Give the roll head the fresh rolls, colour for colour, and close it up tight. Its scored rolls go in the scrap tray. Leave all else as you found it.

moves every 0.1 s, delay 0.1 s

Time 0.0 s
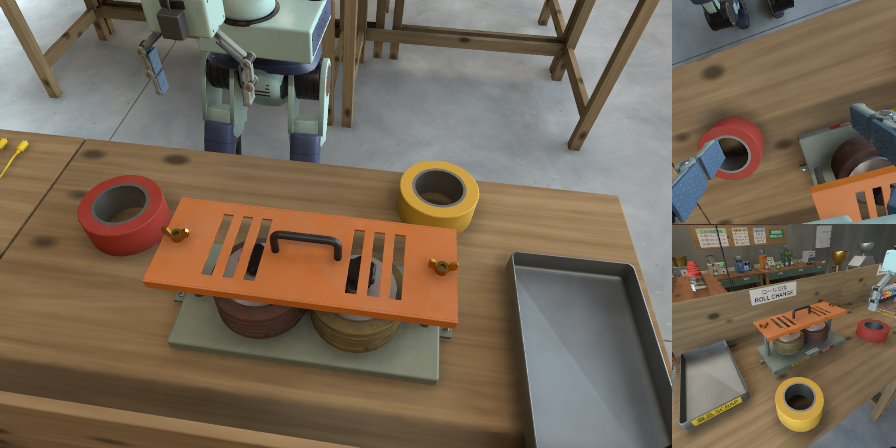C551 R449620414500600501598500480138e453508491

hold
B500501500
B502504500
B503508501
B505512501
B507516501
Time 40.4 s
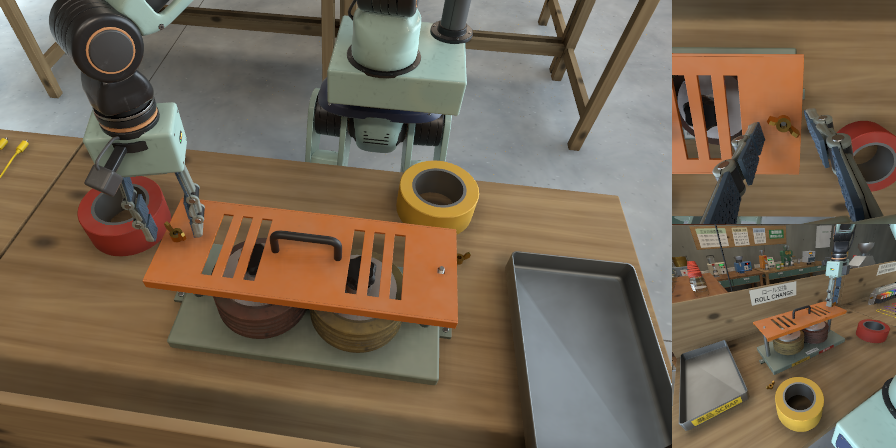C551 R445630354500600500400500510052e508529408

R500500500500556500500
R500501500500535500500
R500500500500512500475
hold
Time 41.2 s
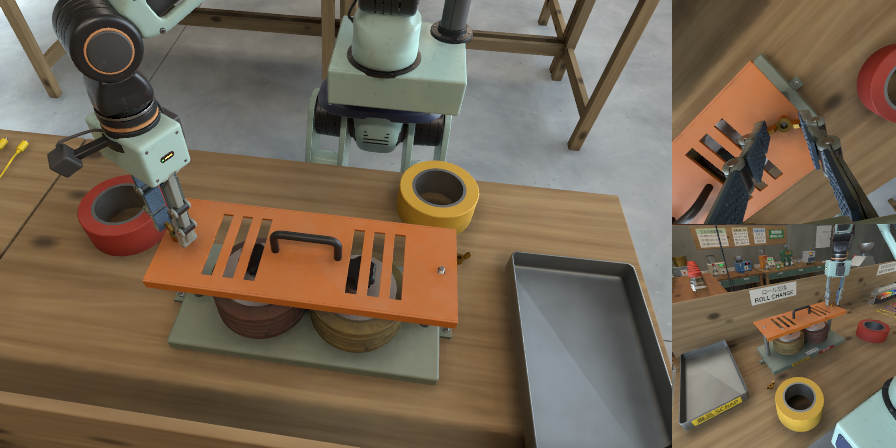C551 R445630354500600500420500560038e511531405

hold
hold
R500500500500475500500
R500500500500450500500
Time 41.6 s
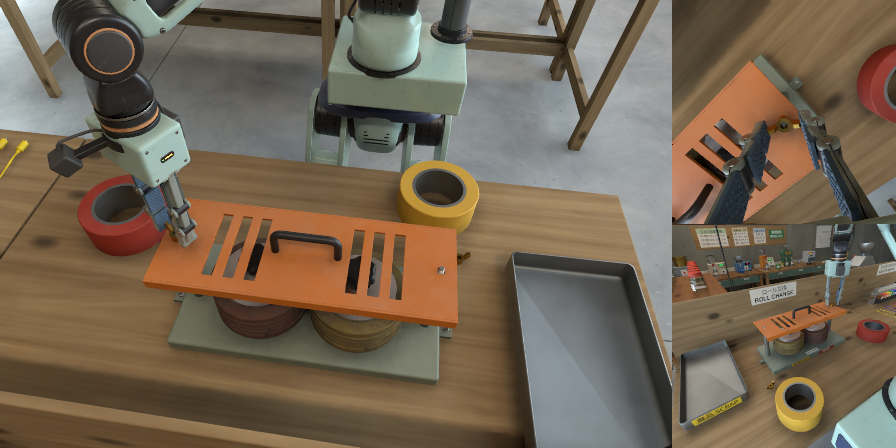C551 R445630354500600500412500547038e510530406

R500500500500441501500
R500500500500441501500
R500500500500440501500
R500500500500440501500
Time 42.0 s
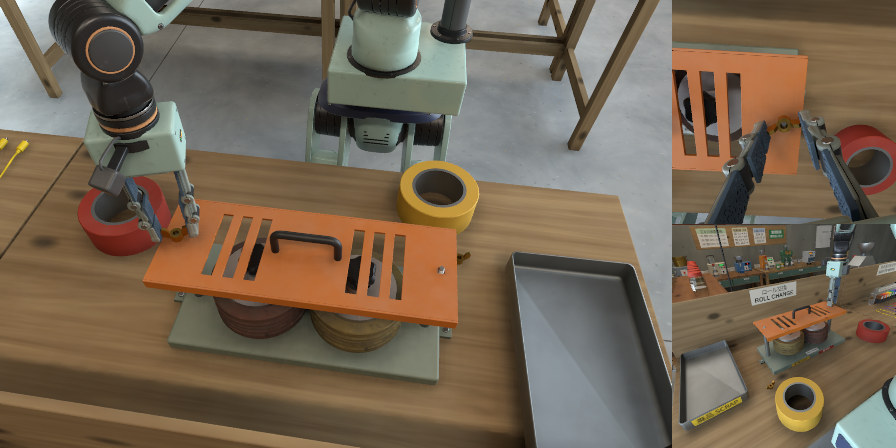C551 R445630354501600500408501461038e505528410

R500500500500440501500
R500500500500440501500
R500500500499440501500
R500500500499440501500
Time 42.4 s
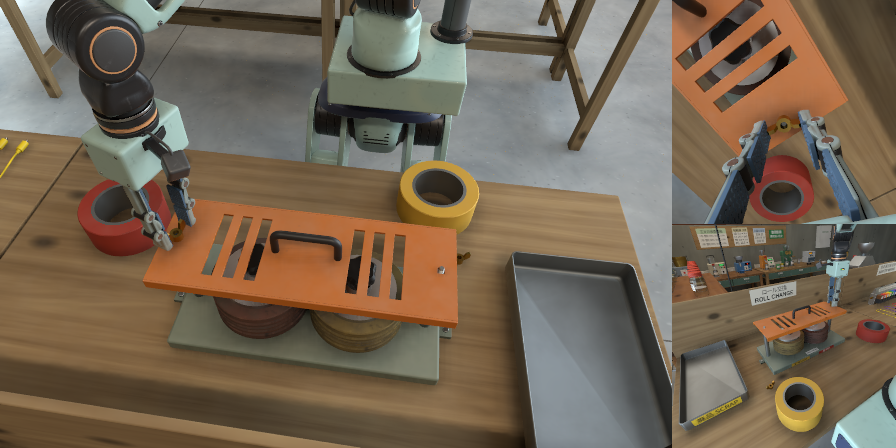C551 R445630354500600501473501404038e501527414

R500500501499441500500
R500500501500441500500
R500500501500440500500
R500500501500440500500
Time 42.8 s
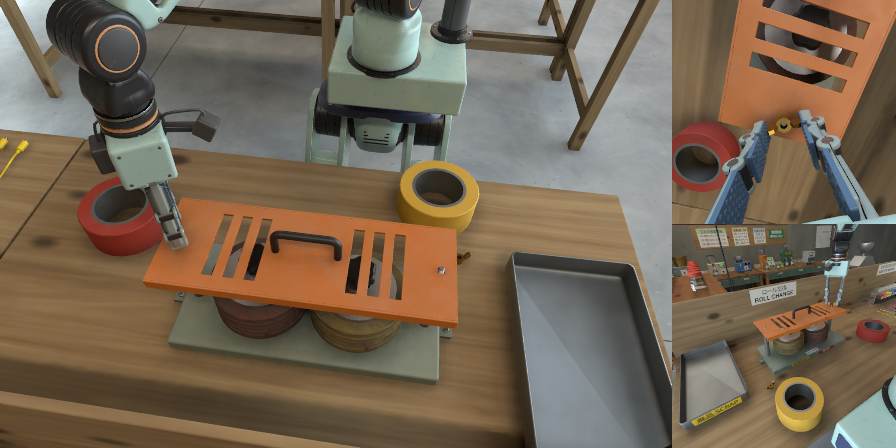C551 R445630354500600500558500419038e496526418

R500500501500440500500
R500500501500441500500
R500500501500440501500
R500500501500440501500
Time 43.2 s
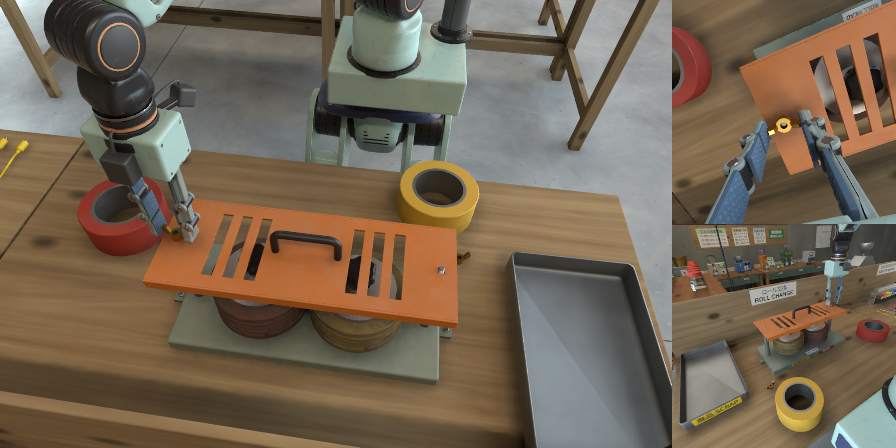C551 R445630354500600500600500495038e491526421

R500500501500440501500
R500500501500441501500
R500500501500441501500
R500500501500440501500
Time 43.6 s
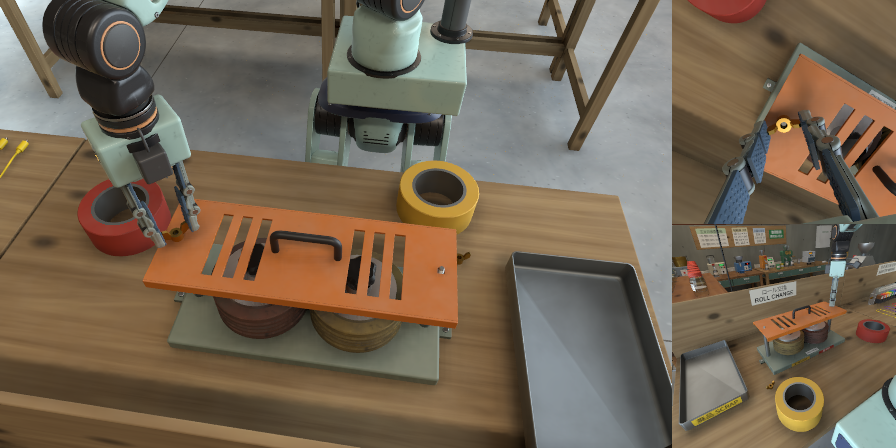C551 R445630354501600500566499575038e486527424

R499500501500440501500
R499500501499440501500
R499500501499440501500
R499500501500440500500e485505511
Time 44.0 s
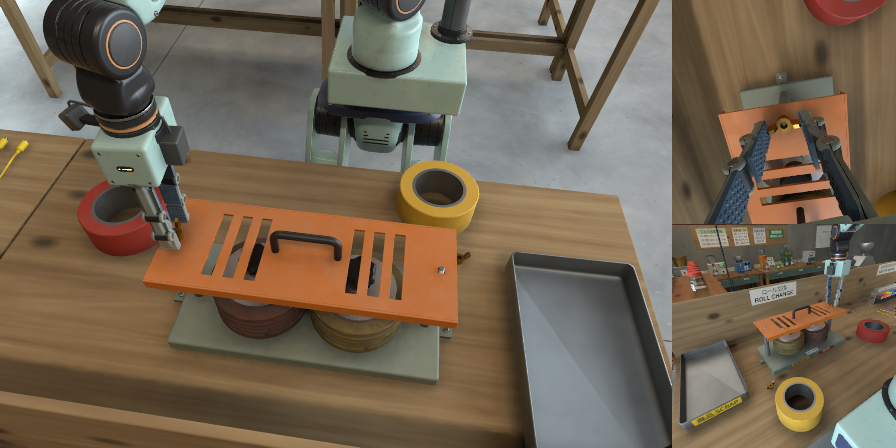C551 R445630354500600500482500598038e482528428

R499500501500441500500
R499500501500444500500
R499500501500466500500
R499500501500488500514
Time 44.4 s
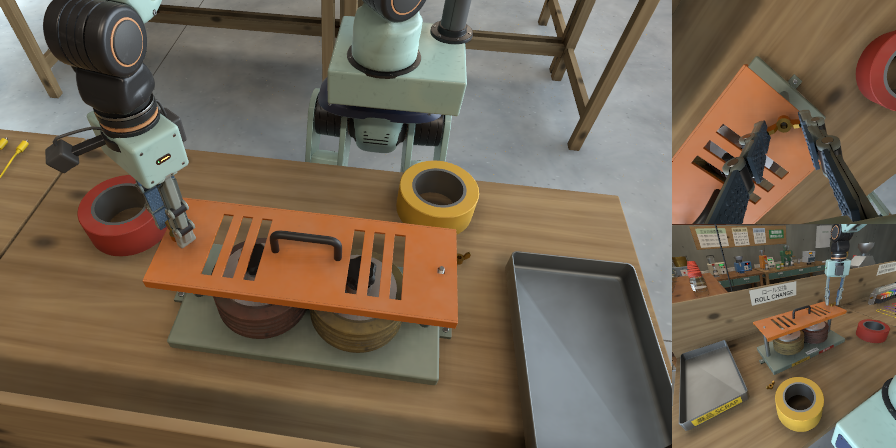C551 R445630354500600500421500561038e476530431

hold
hold
hold
R501500499
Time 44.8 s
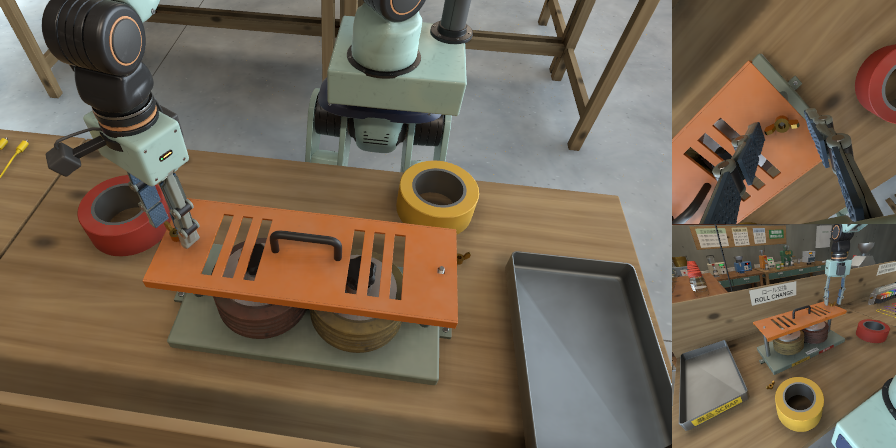C551 R445630355500600500419500559052e476530431

hold
hold
hold
R500500500500525500500
R500500500500550500500
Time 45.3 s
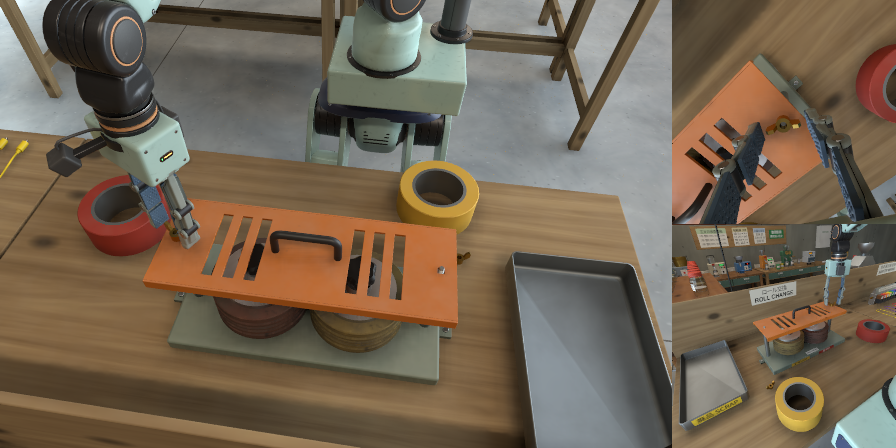C551 R445630354500600500422500563052e477529431

R501500500499559500500
R500499500499560500500
R500500500500560499500
R500500500500559499500
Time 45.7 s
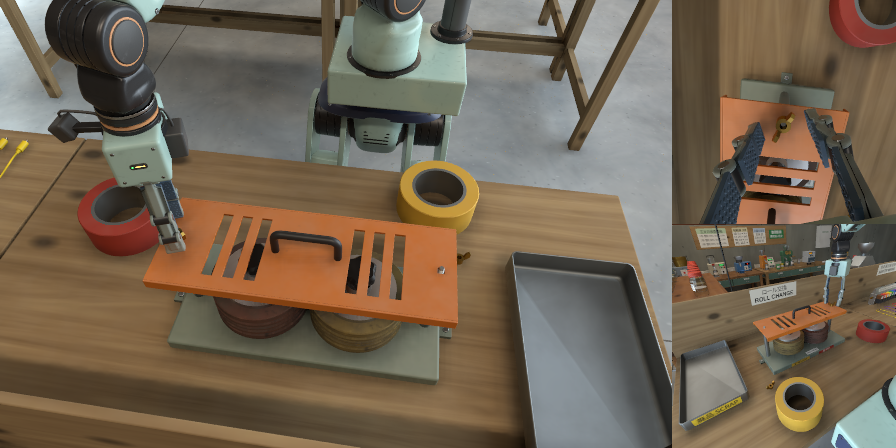C551 R445630355500600500499500600052e483527427

R500500500500559500500
R500500500500559500500
R500500500500560499500
R500500500500560499500
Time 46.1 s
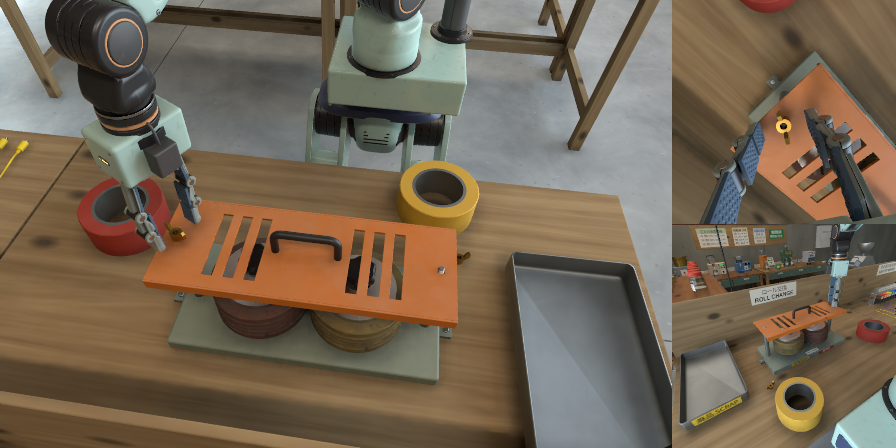C551 R445630355500600500577500563052e488526424

R500500500500559500500
R500500500500560500500
R500500500500559499500
R500500500500559499500
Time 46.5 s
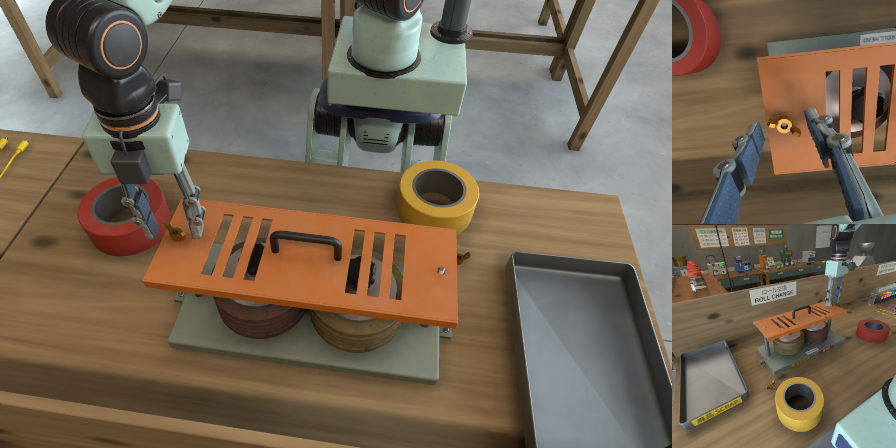C551 R445630355500600500598500479052e493526420

R500500500500560500500
R500500500500559500500
R500500500500559499500
R500500500500560499500
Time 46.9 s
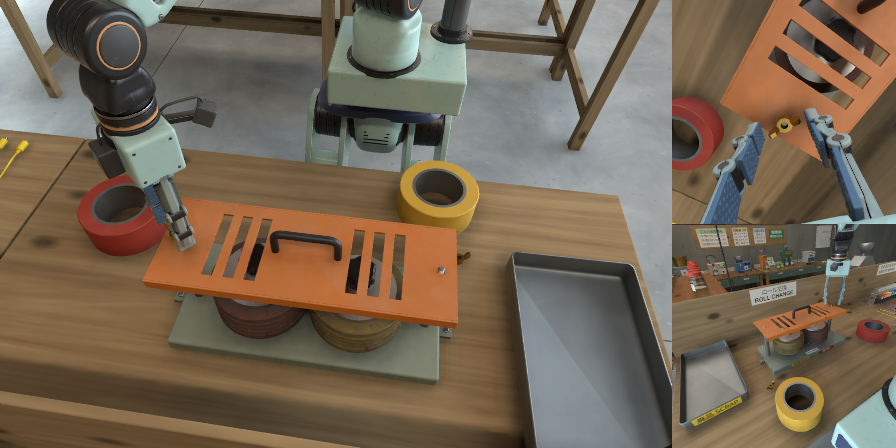C551 R445630355500600500544500410052e498526416

R500500500500559500500
R500500500500559500500
R500500500500559500500
R500501500500560499500
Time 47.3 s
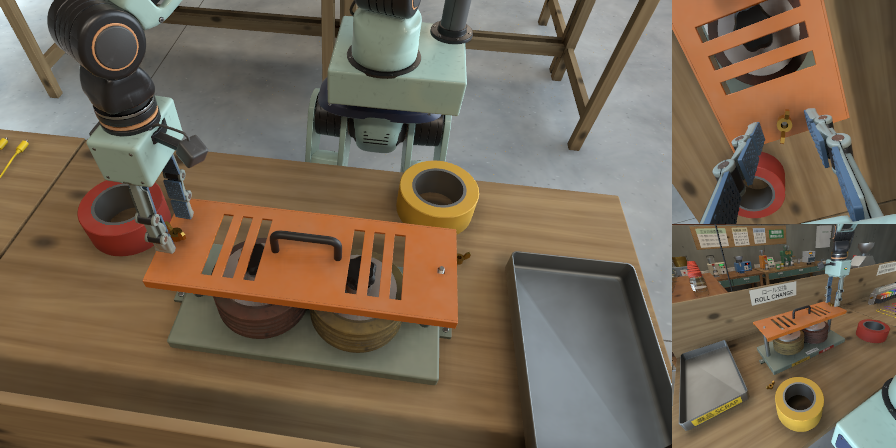C551 R445630355500600500458500409052e503527413

R500501500500559499500
R500500500500559500500
R500500500500559500500e509503493
R500500500500560500500
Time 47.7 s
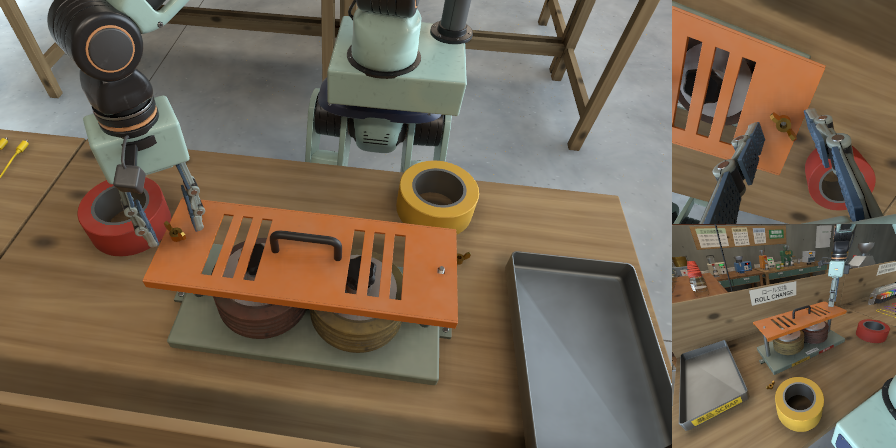C551 R445630354500600500403500476052e507529409

R499500500500560500500
R501500500500555499500
R501500500500534499500
R499500500500513500475
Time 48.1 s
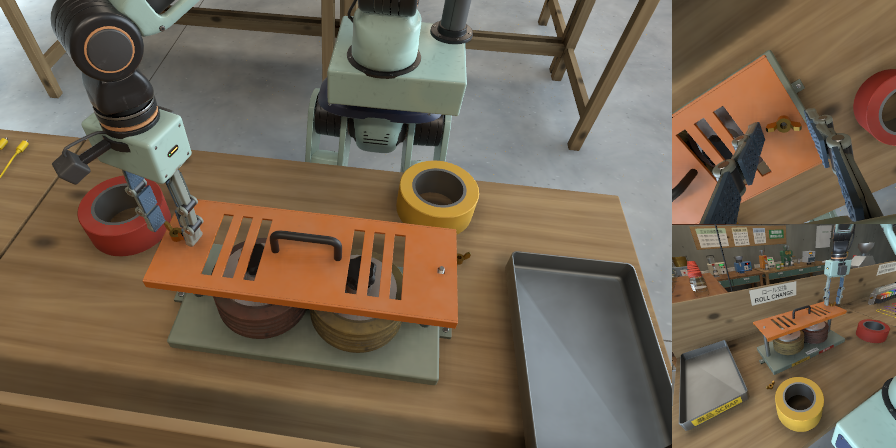C551 R445630355500600500417500555052e511531405

hold
hold
hold
hold
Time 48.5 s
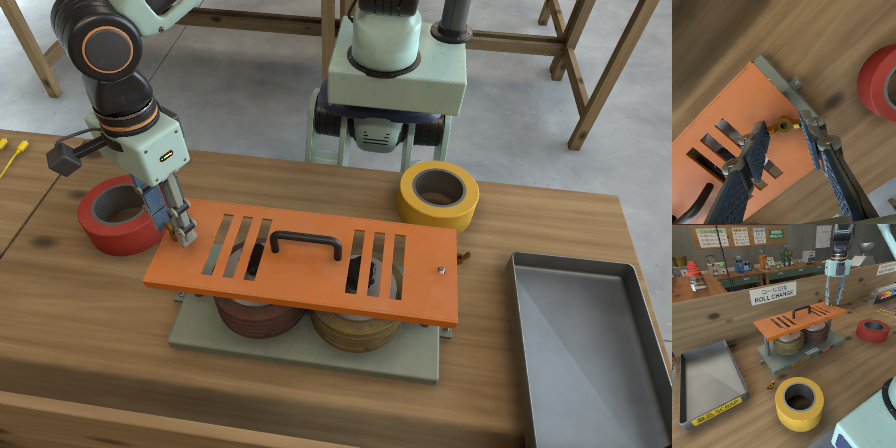C551 R445630354500600500420500560038e511531405

hold
hold
hold
R500500500500475500500
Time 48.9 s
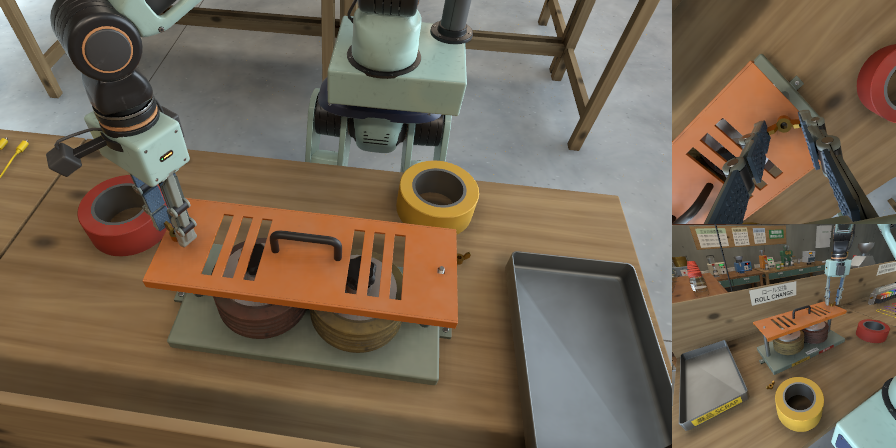C551 R445630354500600500420500559038e511531405

R500500500500451501500
R500500500500442501500
R500500500500441501500
R500500500500441501500
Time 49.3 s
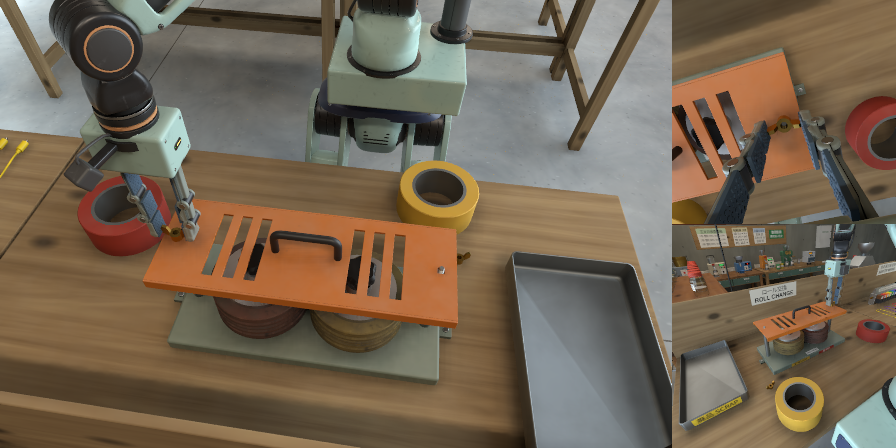C551 R445630354501600500400501495038e506529409

R500500500500440501500
R500500500500440501500
R500500500500441501500
R500500500499441501500
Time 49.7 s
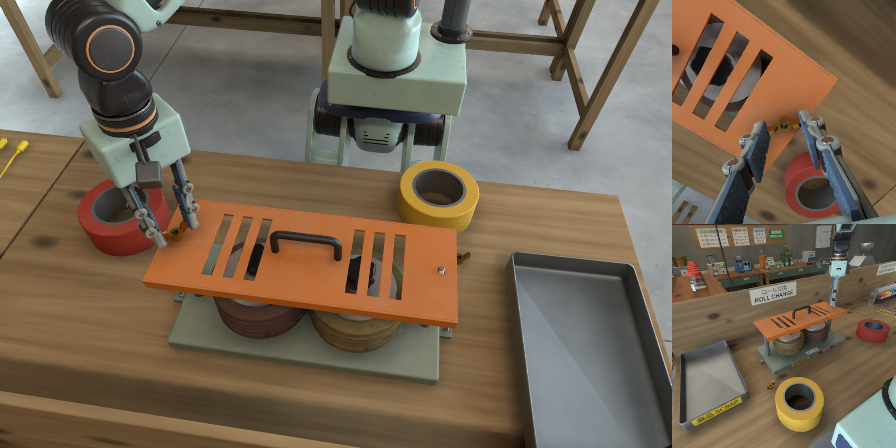C551 R445630354501600501441501419038e502527413

R500500500499441501500
R500500500499441501500
R500500500499441500500
R500500500500442500500
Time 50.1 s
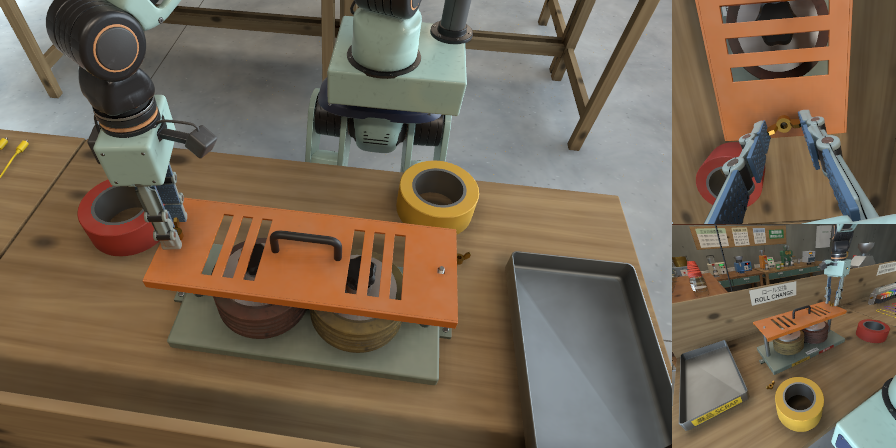C551 R445630354500600500525500403038e498526417

R500500500500441500500
R500500500500440500500
R500500500500440500500
R500500500500441500500
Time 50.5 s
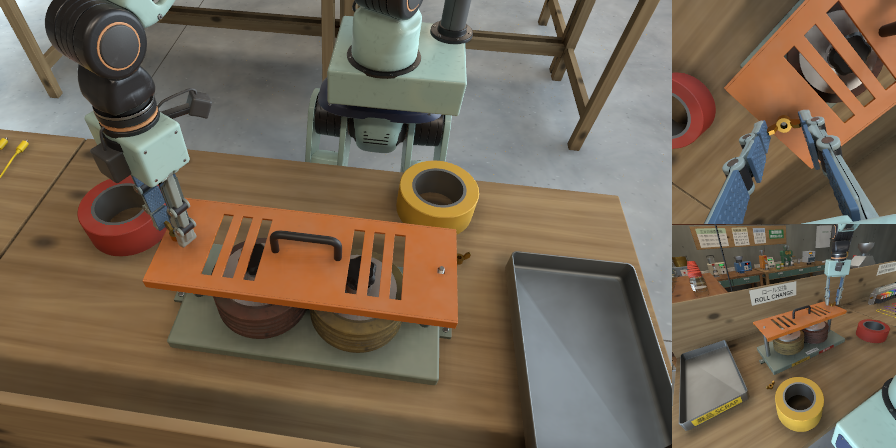C551 R445630354500600500591500459038e493526420

R500500500500442500500
R500500500500441501500
R500500500500441501500
R500500500500441501500
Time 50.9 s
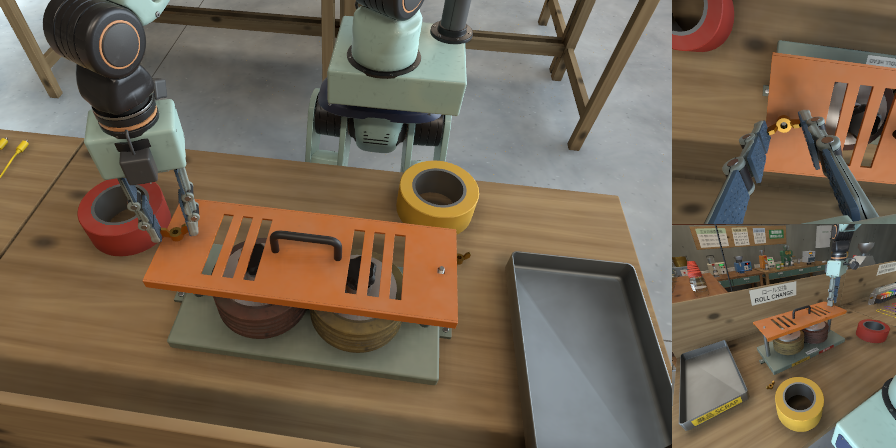C551 R445630354500600500590500544038e488526423

R500500500500441501500
R500500500500441501500
R500500500500442500500
R500500500499441500500
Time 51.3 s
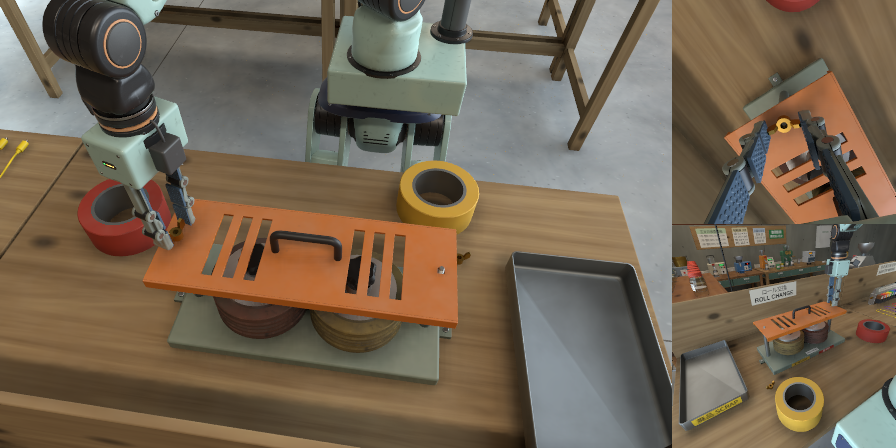C551 R445630354500600501523499597038e483527426

R500500500499445500500e486504510
R500500499500465500500
R500500499499488500514
hold
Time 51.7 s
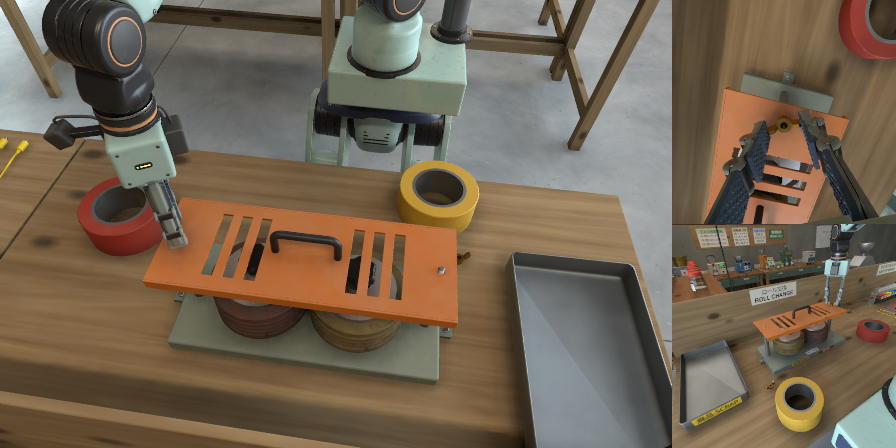C551 R445630354500600500460500592038e480529429

R500500500500500500500
hold
R500500500
hold
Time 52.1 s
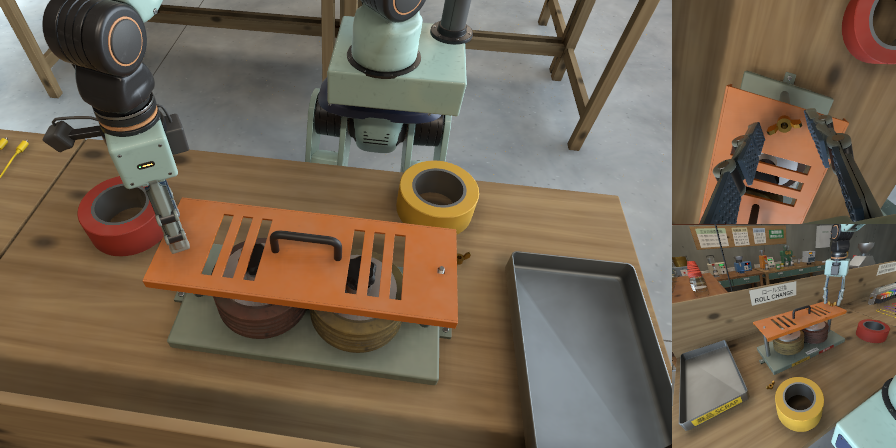C551 R445630354500600500460500592052e480528429

hold
R500500500500525500500
R500500500500550500500
R500500500500559500500
R500500500500559500500
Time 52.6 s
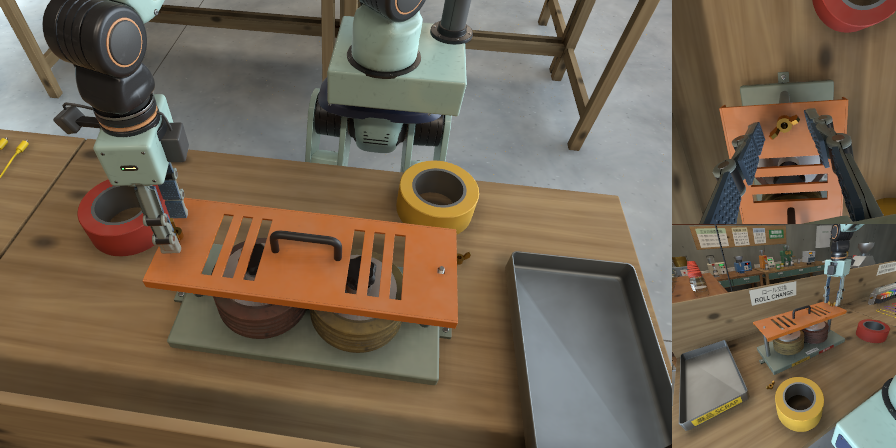C551 R445630354500600500517500599052e483527427

R500499500499560499500
R500499500499559499500
R500500500500559500500
R500500500501559500500
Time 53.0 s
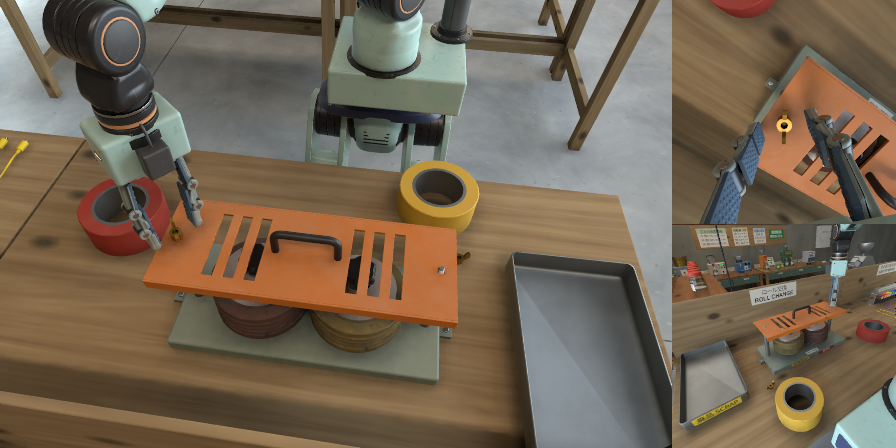C551 R445630354500600500588500548052e489526423

R500500500500559499500
R500500500500560499500
R500500500500559500500
R500500499500560500500
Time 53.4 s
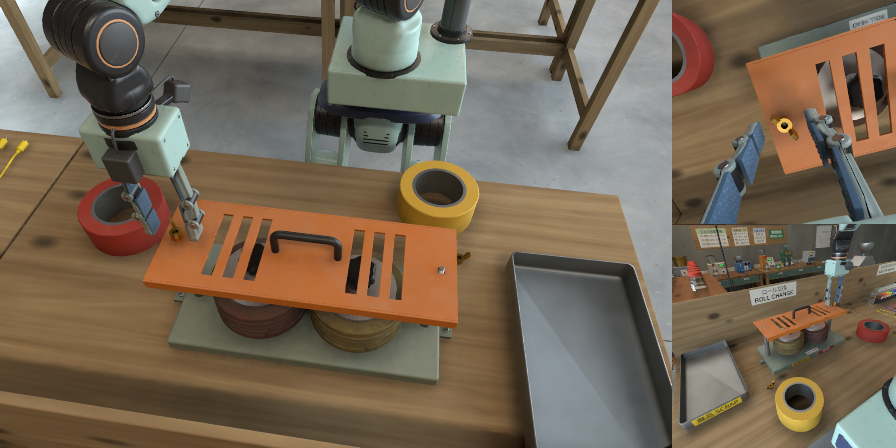C551 R445630354500600500592500461052e493526420

R500500500500560500500
R500500501500556499500
R500500500500535500500
R500500500500512500475
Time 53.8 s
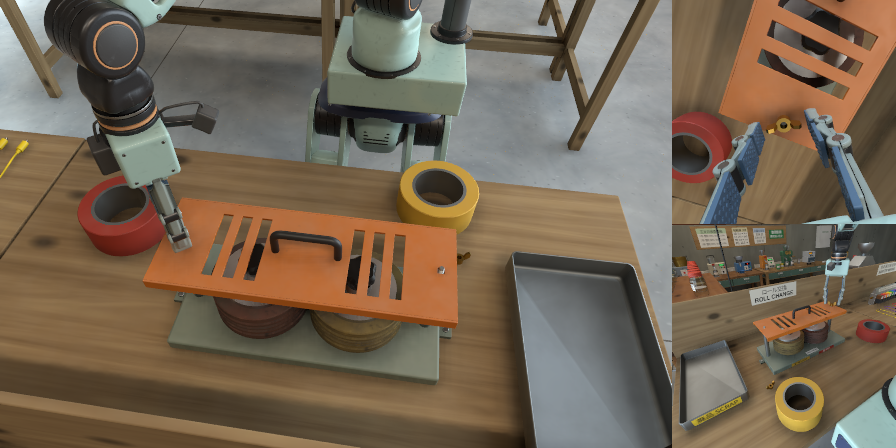C551 R445629354500600500541500409052e497526417

hold
hold
hold
hold
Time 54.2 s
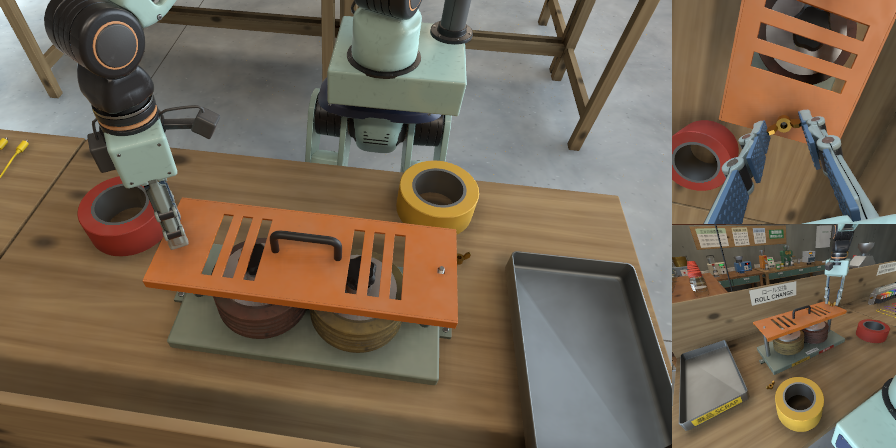C551 R445629354500600500540500408038e497526417

hold
hold
hold
R500500500500476500500
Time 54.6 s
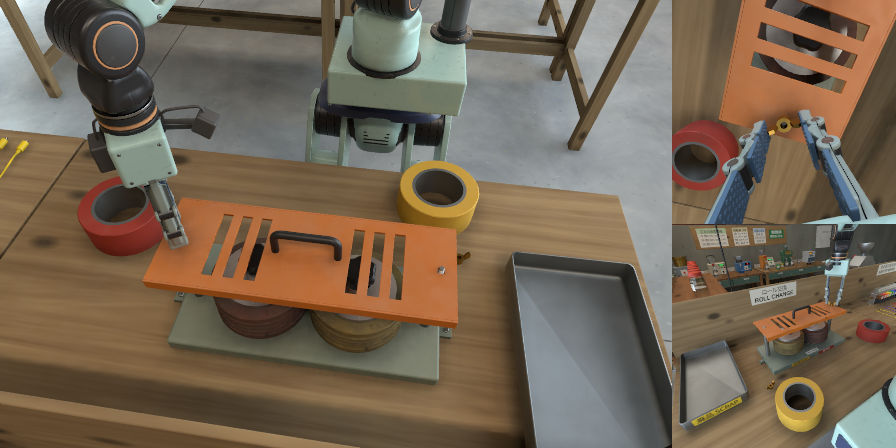C551 R445629354500600500540500408038e497526417

R500500500500452501500
R500500500500444501500
R500500500500444501500
R500500500500443501500
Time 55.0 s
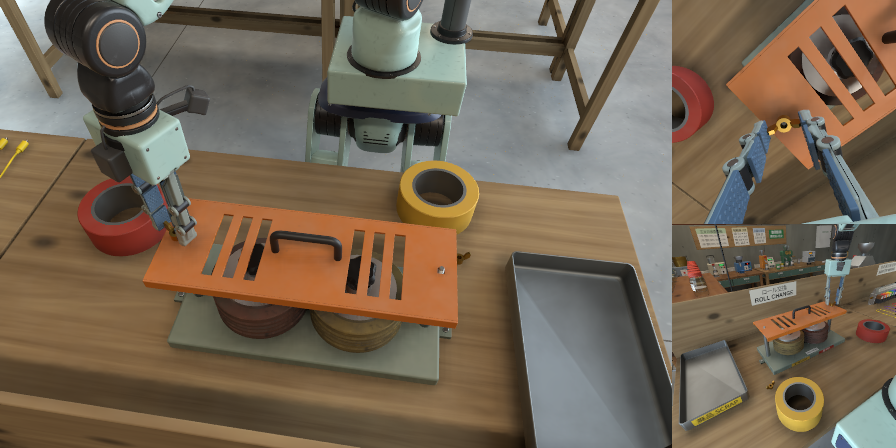C551 R445629354500600500593500462038e494526420

R500500500500447501500
R500500500500466501500
R500499500
R500498500
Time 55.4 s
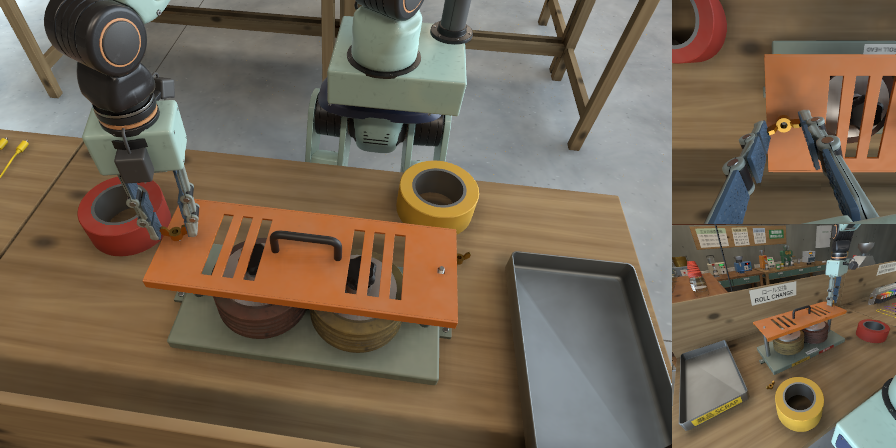C551 R445629354500600500599500513038e491526422

R500497500
R500495500
R500495500
R500497500
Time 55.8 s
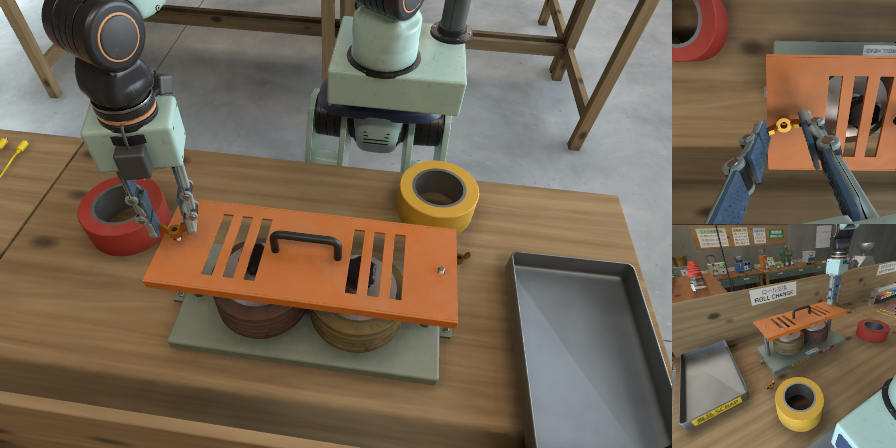C551 R445627354500600499599500513038e491525422

R500499500
hold
hold
R499490500
R497481501
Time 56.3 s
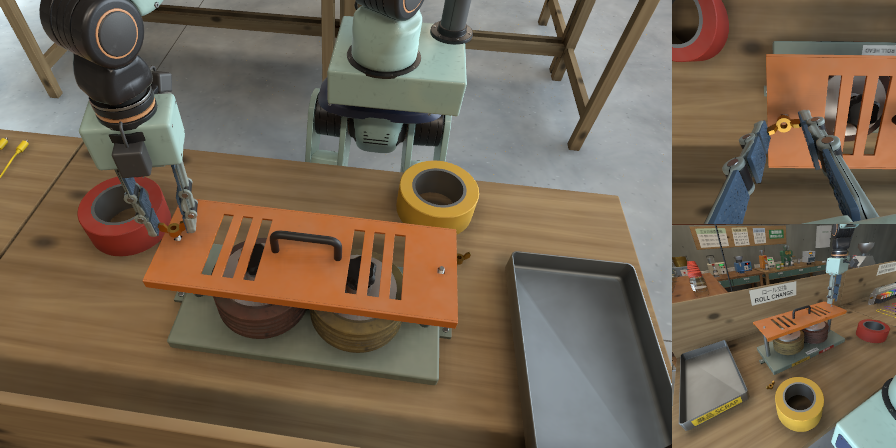C551 R445626354500600500599500513038e492525423

R490482504
R481490507
R468505510
R459518513
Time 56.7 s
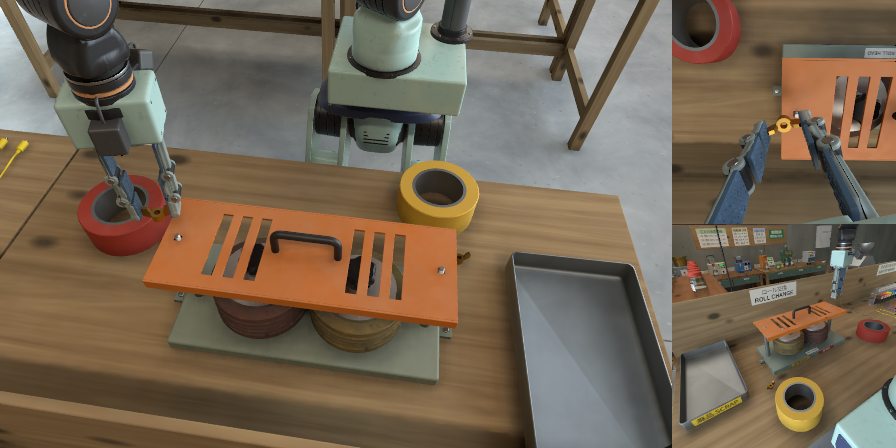C551 R437622357500600500599500513038e489526424

R458532514
R462541513e472521497
R471550510
R478557507
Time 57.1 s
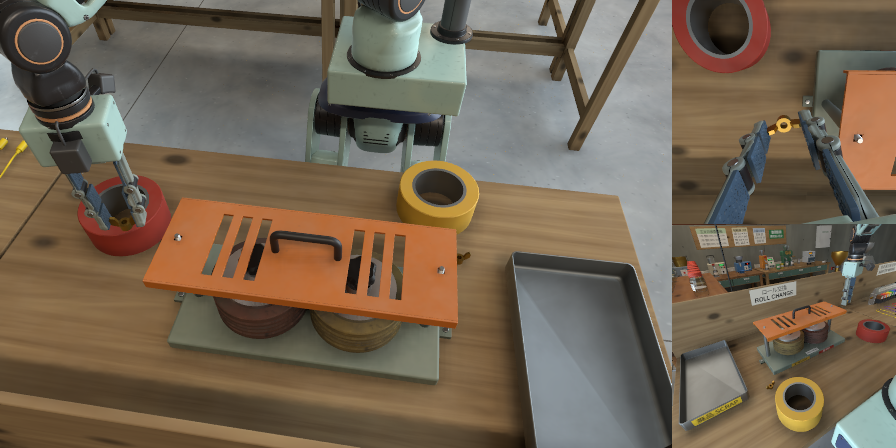C551 R421639363501600500599499513038e477535422

R486559504
R491558503
R495551502
R498542501
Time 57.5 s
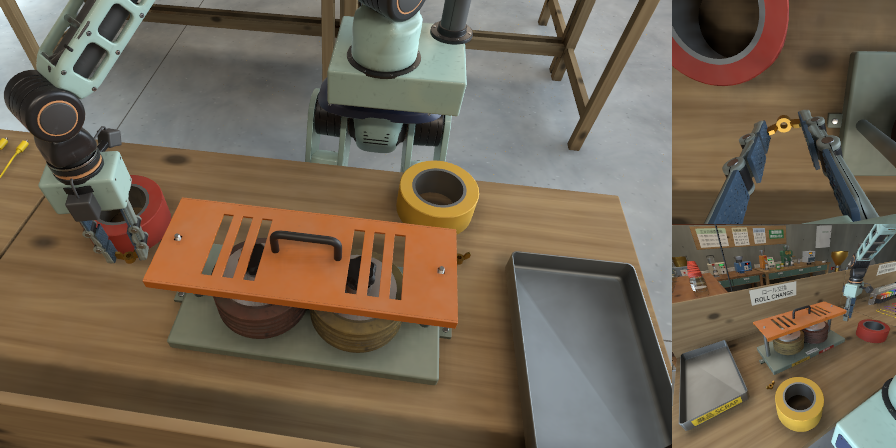C551 R416663364501600500599499513038e469547417

R500528500
R500518500
R500513500
R500510500
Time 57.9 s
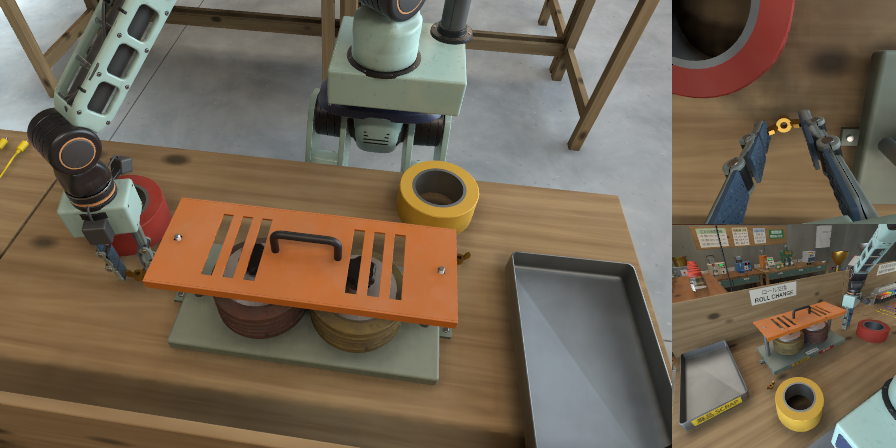C551 R416673364500600500599500513038e467552415

R500505500
R500501500500500500514
hold
hold
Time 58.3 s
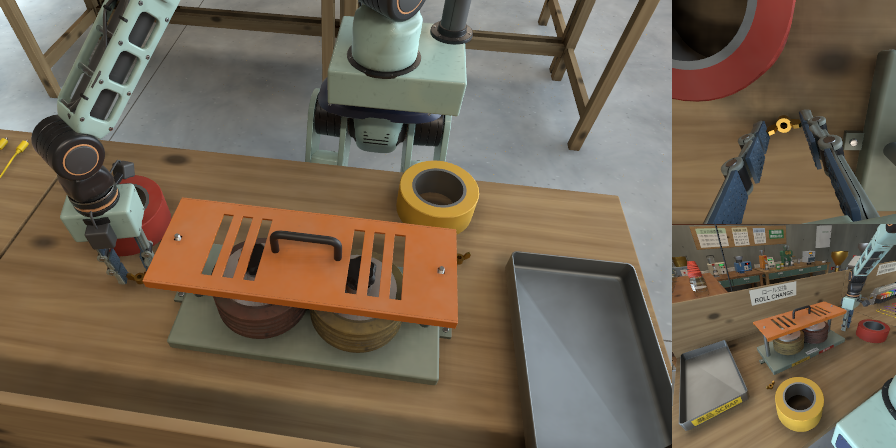C551 R416675364500600500599500513050e466553415

hold
hold
hold
R501486500
R501470500500499500500
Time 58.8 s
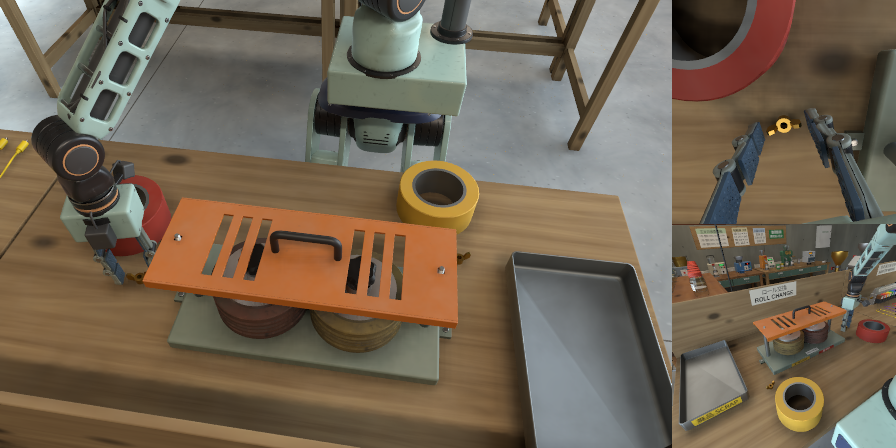C551 R416673364500600500599500513052e467551415

R502454499500494500500
R504446499501488500482
R509442498501483500500
R515441497500480500500
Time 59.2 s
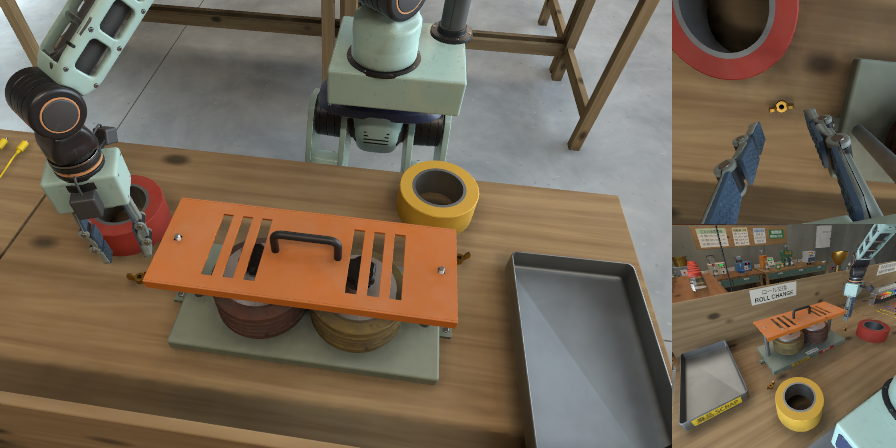C551 R418650364500600500596500529042e473540421

R523445496500478500500
R530449494501477500500
R540455491501476499500
R547463490501475499500
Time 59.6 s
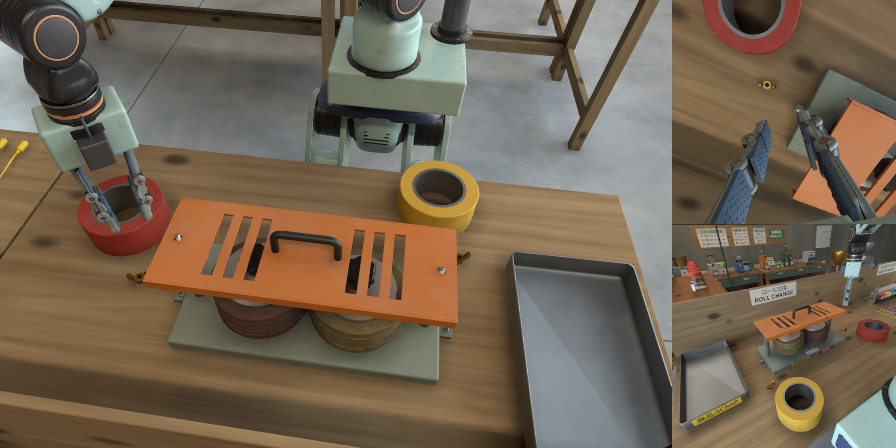C551 R431628361500600500580501560034e482528427

R552474489500475500500
R557481487500475500500
R558489487501476500500
R559493487501476499500
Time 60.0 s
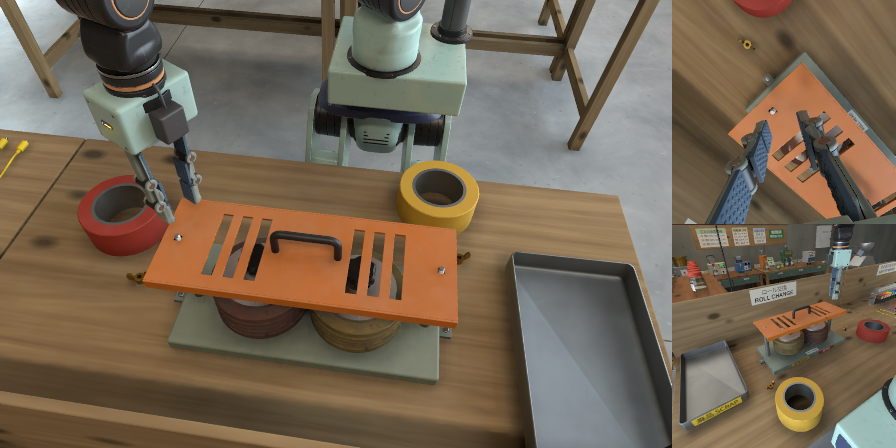C551 R455619355499600500553501585034e493520430

R559495487500478499500
R560496487500479499500
R554496489500483499500
R545497490500487499500
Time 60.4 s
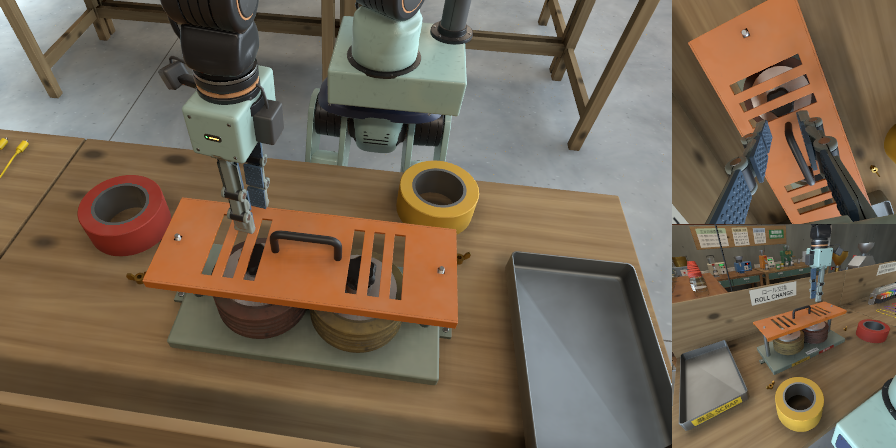C551 R480617350500600500524500597034e501517430

R534498493500491500500
R524499495500495500500
R513499497500498499500
hold
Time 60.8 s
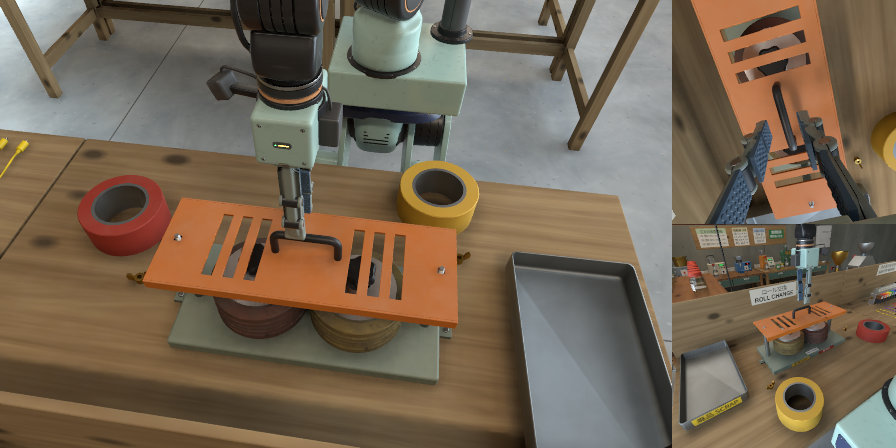C551 R491616347500600500515500599034e504516430

hold
hold
R502512500
R502523500
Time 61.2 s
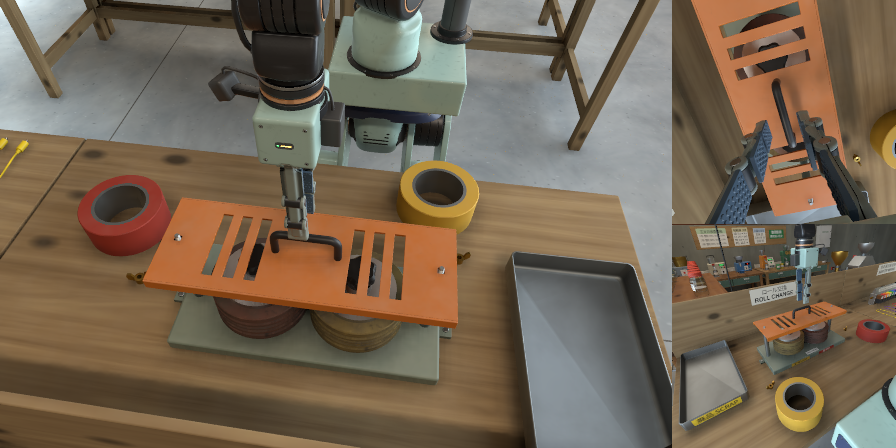C551 R492617347500600500515500599034e504517429

R501525500
R500519500
R500511500
hold
